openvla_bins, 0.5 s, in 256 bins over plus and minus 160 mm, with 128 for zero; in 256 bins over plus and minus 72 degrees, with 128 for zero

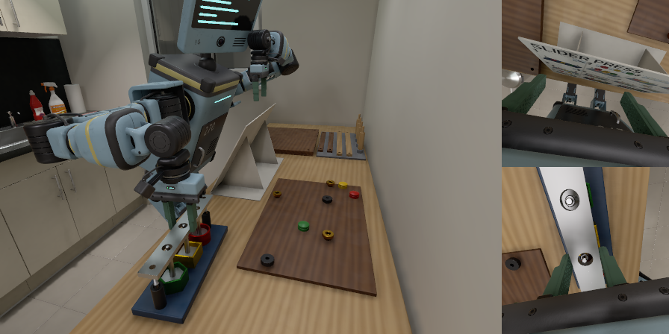R -155 131 612, 3 92 40, -98 -5 20, 39. L 38 -293 1106, 3 92 39, -29 38 -88, 110. Base. Camera 478, -3 -92 -39

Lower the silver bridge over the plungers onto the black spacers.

128 137 132 128 128 128 69 128 128 128 128 128 128 255 128 128 128
